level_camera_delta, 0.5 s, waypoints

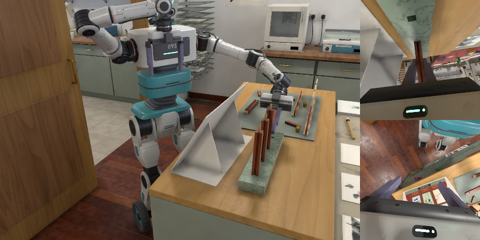R -69 335 1227, 0 100 0, 87 0 49, 128. L 342 545 1059, -38 53 -76, 89 0 -45, 23. Base. Camera 663, -1 42 91, 100 3 0

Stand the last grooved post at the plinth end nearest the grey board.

R500500500 L501502500500500500517 B500500500
